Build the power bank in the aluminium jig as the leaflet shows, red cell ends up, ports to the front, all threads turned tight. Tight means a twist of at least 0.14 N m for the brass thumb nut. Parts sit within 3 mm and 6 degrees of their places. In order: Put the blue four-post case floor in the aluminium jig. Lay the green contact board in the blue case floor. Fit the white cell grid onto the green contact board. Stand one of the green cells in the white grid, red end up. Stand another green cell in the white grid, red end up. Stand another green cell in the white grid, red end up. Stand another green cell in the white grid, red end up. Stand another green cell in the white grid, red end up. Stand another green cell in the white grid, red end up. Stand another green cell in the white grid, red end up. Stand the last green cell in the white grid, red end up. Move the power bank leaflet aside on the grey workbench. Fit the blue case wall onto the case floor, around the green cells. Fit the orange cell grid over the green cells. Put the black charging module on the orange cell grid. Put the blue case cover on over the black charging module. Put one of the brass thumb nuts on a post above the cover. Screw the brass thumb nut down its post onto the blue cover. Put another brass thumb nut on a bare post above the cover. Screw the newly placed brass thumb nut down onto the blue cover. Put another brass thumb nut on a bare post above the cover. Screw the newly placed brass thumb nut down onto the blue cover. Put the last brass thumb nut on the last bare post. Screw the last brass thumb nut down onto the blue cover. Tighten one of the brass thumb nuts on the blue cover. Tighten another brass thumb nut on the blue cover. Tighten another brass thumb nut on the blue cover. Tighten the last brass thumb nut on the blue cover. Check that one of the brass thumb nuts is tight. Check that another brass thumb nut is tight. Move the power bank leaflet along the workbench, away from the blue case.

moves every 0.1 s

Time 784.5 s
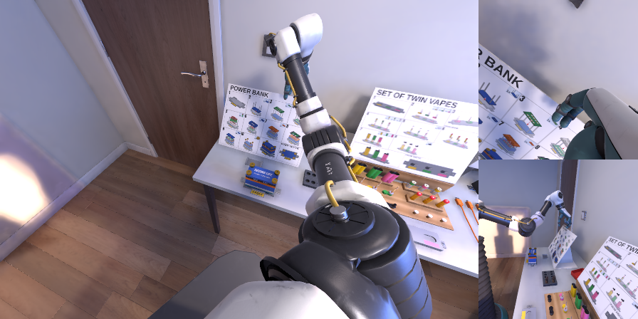C549 R547585412494598484534517592050t515515624i524579625m507579625r490540566l478539559e557581335 E461547

hold
hold
hold
hold
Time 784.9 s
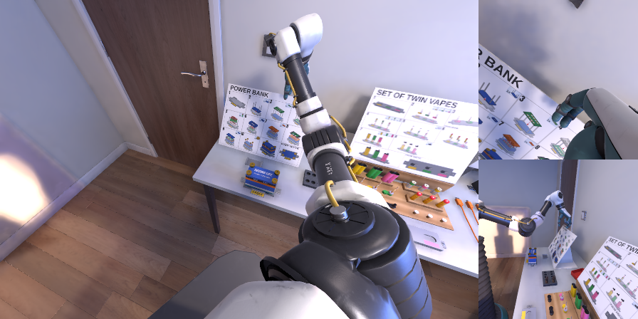C549 R547585412494598484534517592050t515515624i524579625m507579625r490540566l478539559e557581335 E461547

done
